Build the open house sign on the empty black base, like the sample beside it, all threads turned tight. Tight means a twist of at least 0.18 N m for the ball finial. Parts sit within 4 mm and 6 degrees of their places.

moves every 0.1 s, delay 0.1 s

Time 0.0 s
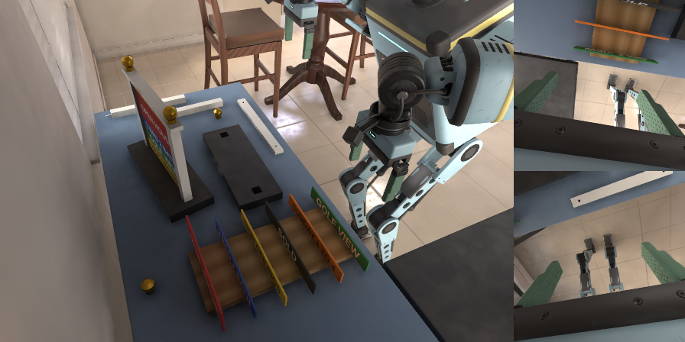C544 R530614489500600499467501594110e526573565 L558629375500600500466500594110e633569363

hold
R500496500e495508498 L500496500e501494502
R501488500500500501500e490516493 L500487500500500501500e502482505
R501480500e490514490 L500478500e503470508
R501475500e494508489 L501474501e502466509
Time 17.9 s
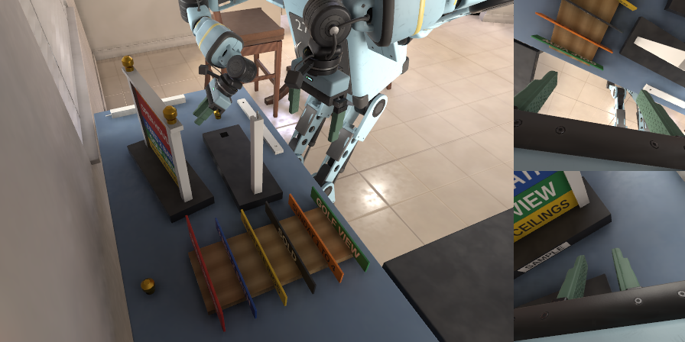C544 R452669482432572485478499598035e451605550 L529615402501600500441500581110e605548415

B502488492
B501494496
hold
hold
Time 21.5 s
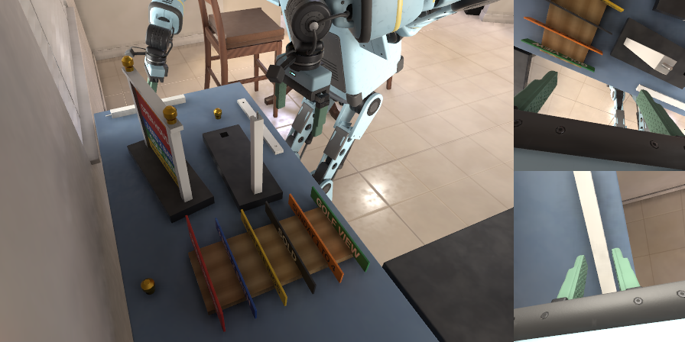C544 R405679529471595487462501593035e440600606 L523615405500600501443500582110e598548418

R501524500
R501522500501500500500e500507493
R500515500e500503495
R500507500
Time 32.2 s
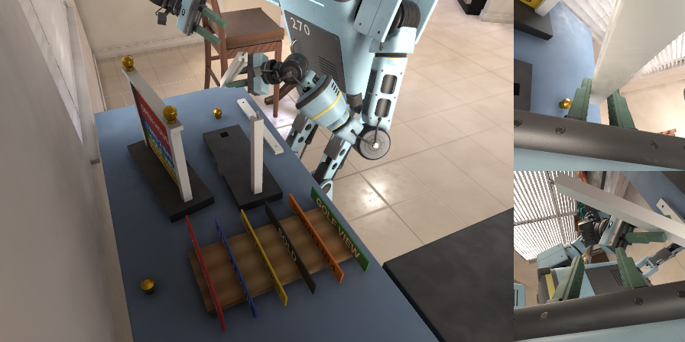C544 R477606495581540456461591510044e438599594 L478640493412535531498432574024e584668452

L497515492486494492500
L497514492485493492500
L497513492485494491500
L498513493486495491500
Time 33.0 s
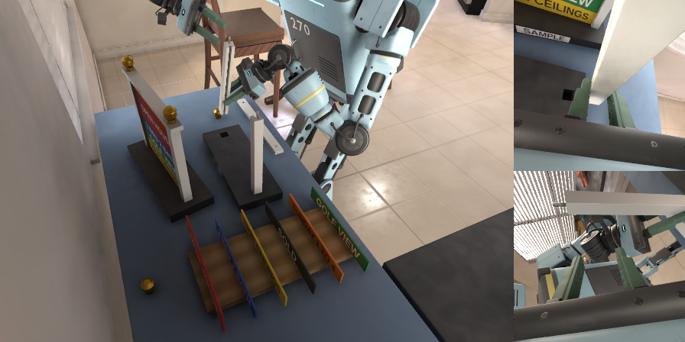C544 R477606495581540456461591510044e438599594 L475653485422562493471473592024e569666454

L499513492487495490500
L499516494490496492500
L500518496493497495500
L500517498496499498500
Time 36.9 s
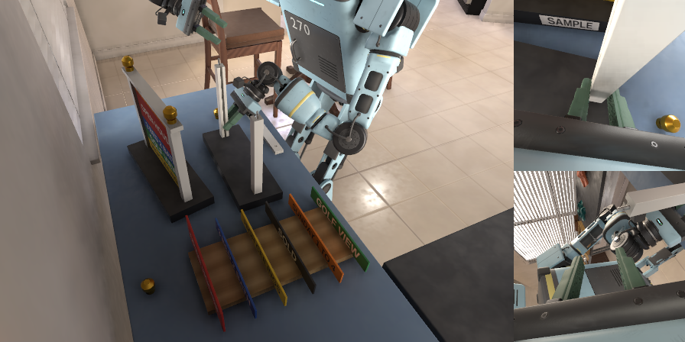C544 R477606495581540456461591510044e438599594 L474674480432567472461499592024e570666453

hold
hold
hold
hold
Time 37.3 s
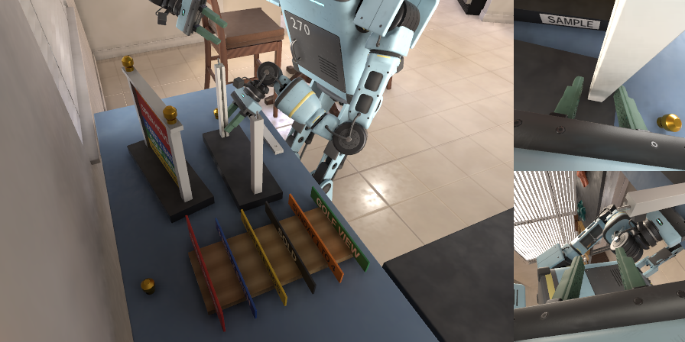C544 R477606495581540456461591510044e438599594 L474674480432568472461500592044e570666453

hold
hold
hold
L503496502
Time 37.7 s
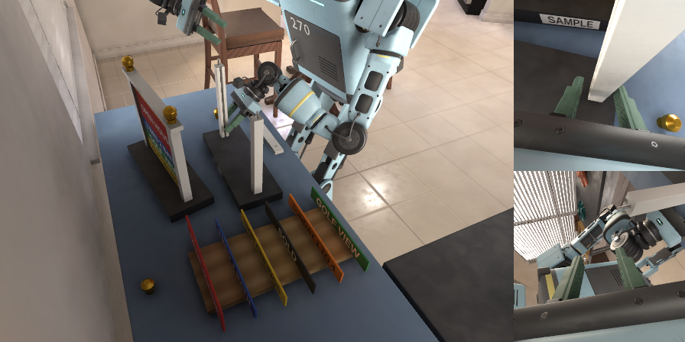C544 R477606495581540456461591510044e438599594 L474674480432568472461500592044e570666453

L507490504
L512483508501500501500
L515479510
L513483508
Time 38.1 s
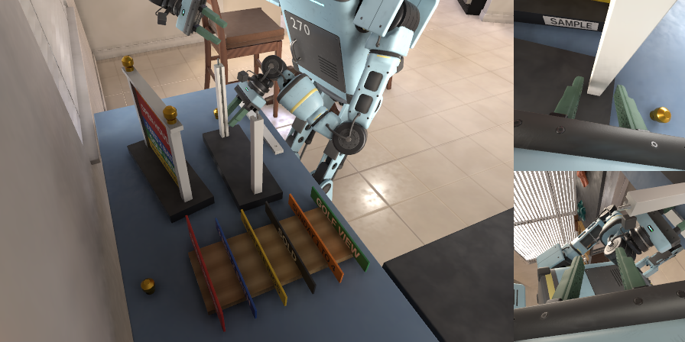C544 R477606495581540456461591510044e438599594 L478669483432567472461498592044e570666454

L509489506500501500500
L504494503
hold
hold
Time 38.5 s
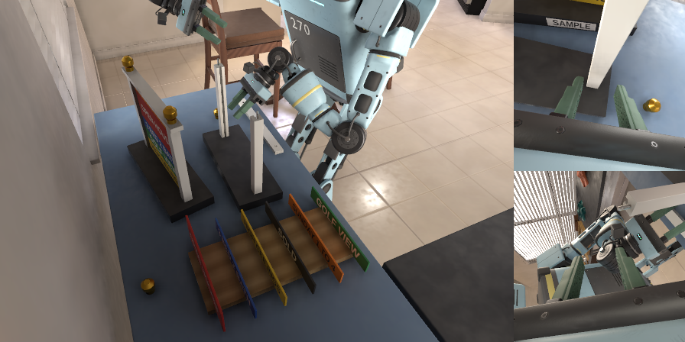C544 R477606495581540456461591510044e438599594 L482664485431567473462498593044e570666455

hold
hold
Le498497496
Le493490485
L500500500e488482476
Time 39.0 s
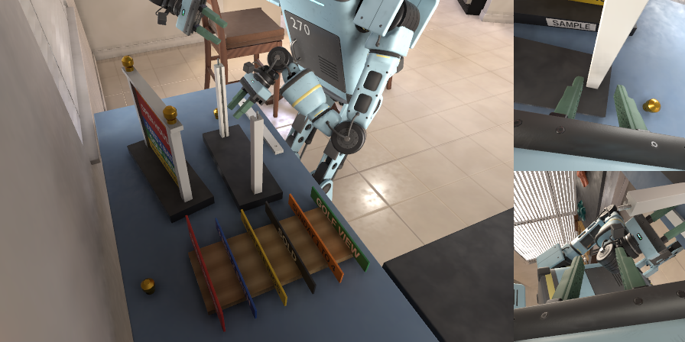C544 R477606495581540456461591510044e438599594 L481664485431567473462498593044e569666454

Le486478473
L499499500e485476474
Le485475475
Le485474477
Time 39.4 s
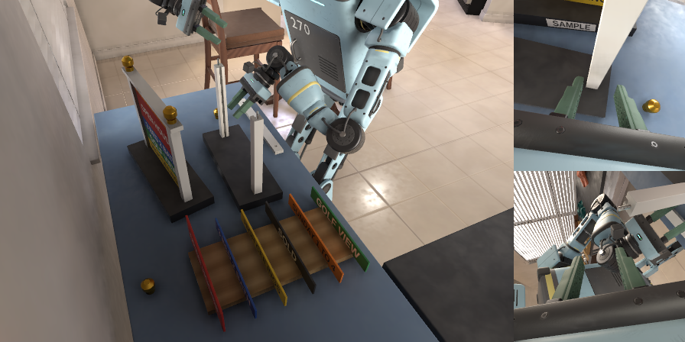C544 R477606495581540456461591510044e438599594 L481664485431567473462499593044e563657443

L500500500501500500500e485473479
Le484472481
Le484471484
L499499501500500500500e483469486
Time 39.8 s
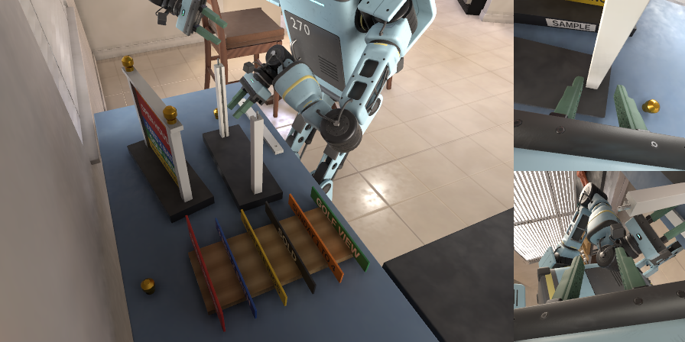C544 R477606495581540456461591510044e438599594 L482665485431567473462498593044e556645434

Le483468488
Le484469490
Le484468492
Le487472494
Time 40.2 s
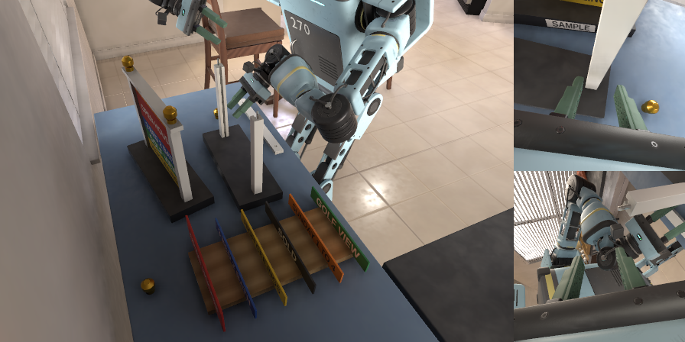C544 R477606495581540456461591510044e438599594 L481664485431567473462499592044e549631428

hold
hold
hold
hold
L507503492499501498489
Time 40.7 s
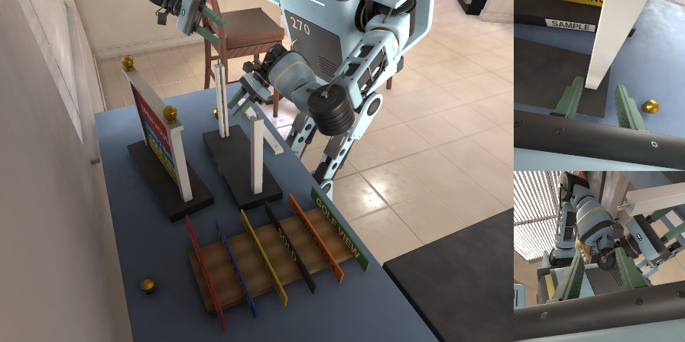C544 R477606495581540456461591510044e438599594 L481664485431567473462499592044e545624427

L514506483499503496500e517493484
L522510472498505494500e529488476
L528513464497506492500e539486473
L531514462496506490500e543484473
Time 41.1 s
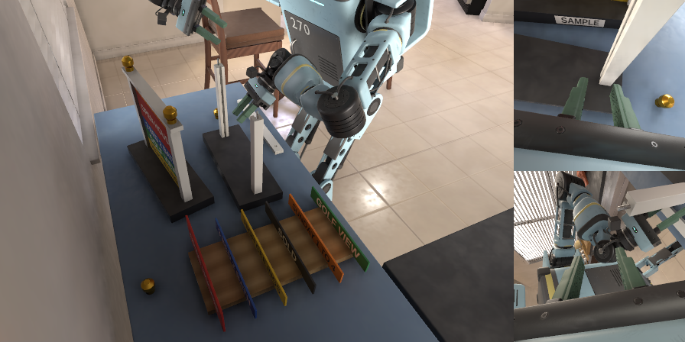C544 R477606495581540456461591510044e438599594 L487667478434571474466503594033e553621421

L531513461496507490500e545482476
L528508459497508489500e547476479
L525503458497509488500e546473483
L524499457497510487500e546471486
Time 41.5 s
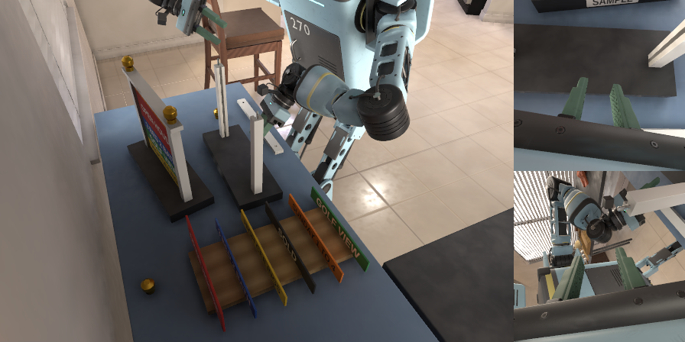C544 R477606495581540456461591510044e438599594 L500672460443579477478512597033e573613410

L523498457497511487500e543472491
L522496456496511487500e539475495
L523496456497511487500e537478498
L523497456497512486500
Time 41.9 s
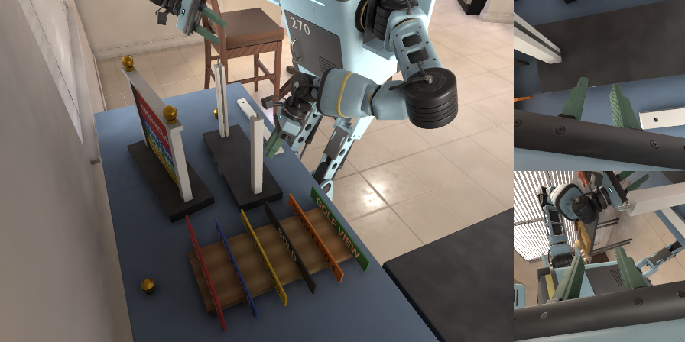C544 R477606495581540456461591510044e438599594 L510671441456587480497520598033e592601405

L523496456497512487500
L523497457499512487500
L523497456500513487500
L523496456500513487500
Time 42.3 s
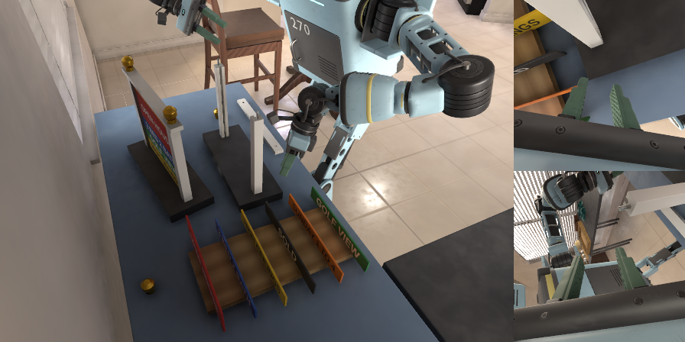C544 R477606495581540456461591510044e438599594 L520670421471594484518522596033e606595406

L523496457500513488500
L523496457500513488500e508494502
L523496458500513488500e503493501
L518496466500510490500
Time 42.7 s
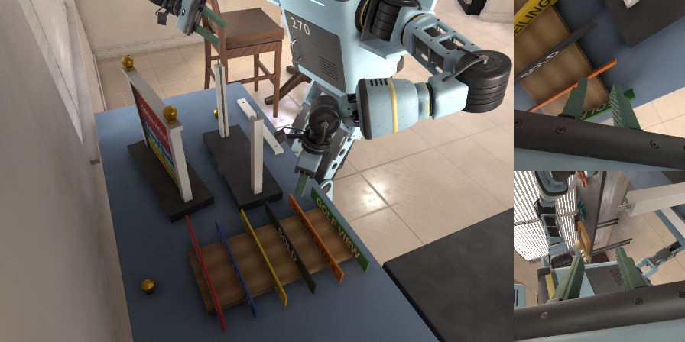C544 R477606495581540456461591510044e438599594 L530668402486598489540515590033e612593407

L513499477500507493500
L506498488500504496500
hold
hold
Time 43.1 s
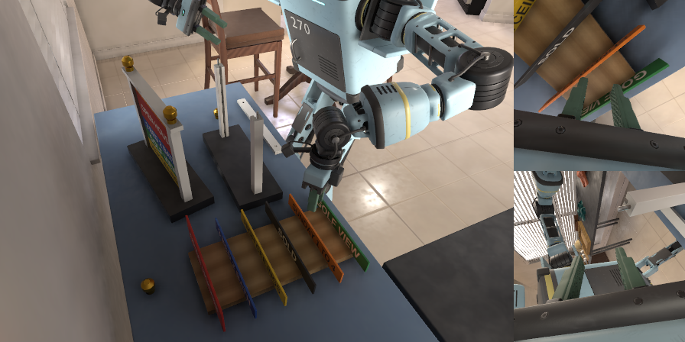C544 R477606494581540456461591510044e438599594 L536667391496600491552510585033e612592407

hold
hold
hold
L500501500
hold
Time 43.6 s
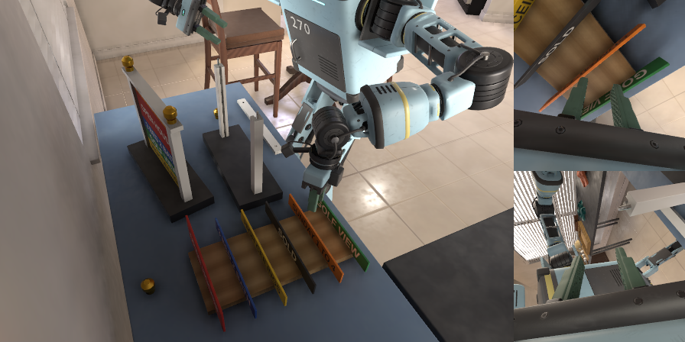C544 R477606495581540456461591510044e438599594 L536667391496600491552510585033e612592407

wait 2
B500501499
B499504496
B497509492
B495513488
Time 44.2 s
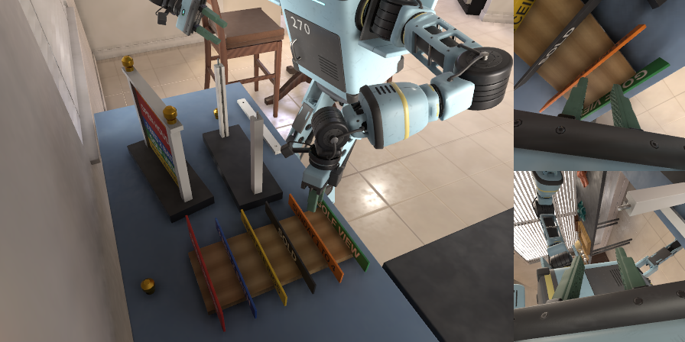C544 R477606495581540456461591511044e439599594 L535667391496600491553510585033e611592406

L501501499 B494517484
B494520480
B493524476
B492527473
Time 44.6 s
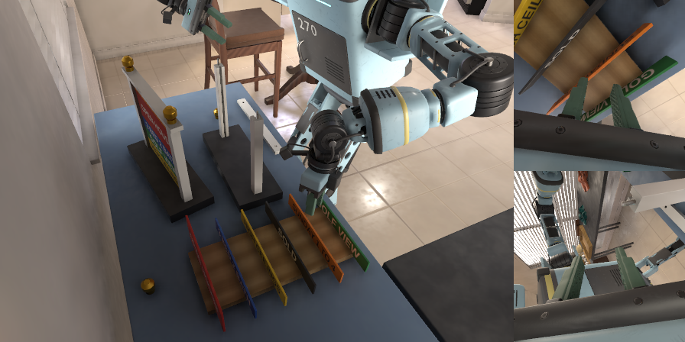C544 R481606494578540452461591512044e448599596 L534667388496599491556510582033e610592400

L501500499 B491530471
B490533468
B490535466
B489536465
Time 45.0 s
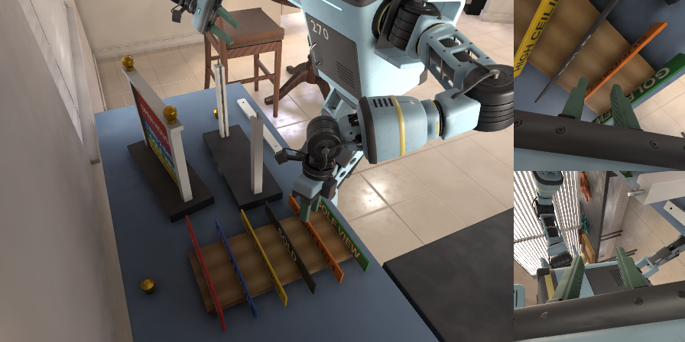C544 R487606494574540445463591516044e463599598 L530667383495600491564510577033e608592388

B489537464
B489537463
B489537463
B489537464
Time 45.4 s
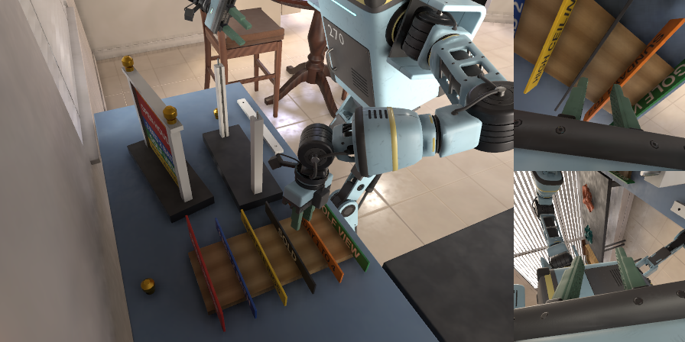C544 R495606492567540437465591520044e482599598 L525667377494600492572510569033e603592373

B489536465
B490534466
B491532468
B491530471
